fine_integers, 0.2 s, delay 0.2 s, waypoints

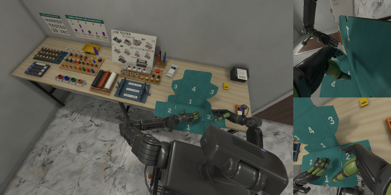R 425 -155 897, -18 85 -50, 84 -13 -52, 96, tips 15 -12 123, 22 106 124, 4 107 125, -12 107 121, -28 104 102. L 433 4 837, 88 -18 -44, 15 98 -10, 82, tips 16 -1 126, 21 -95 126, 4 -100 125, -13 -99 122, -28 -99 105. Base. Camera -34 202 1783, 47 15 -87, 27 -96 -2
42451,-15528,89706,-17905,-11433,-4256,9600,1515,-1217,12303,2159,10640,12392,420,10652,12527,-1238,10688,12138,-2814,10444,10218,43285,431,83702,916,20323,-1972,8170,1560,-92,12592,2091,-9476,12633,401,-10049,12544,-1265,-9941,12161,-2800,-9868,10535,0,0,0

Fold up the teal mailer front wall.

33653,-15549,89327,-16307,-8553,-4686,9567,1492,-1200,12307,2157,10654,12435,415,10581,12568,-1262,10640,12151,-2815,10434,10224,43660,2190,84938,-1207,22494,-586,8865,1549,533,12451,2058,-9861,12583,404,-9822,12446,-1269,-9881,12165,-2816,-9913,10554,20,-9,4
